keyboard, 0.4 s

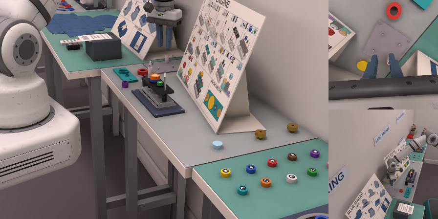R 10 390 1366, 3 100 5, -86 0 50, 24. Base. Camera 481, 1 42 91, 100 -2 0

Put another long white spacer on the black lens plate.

> d10 f22 w39 i1 q21
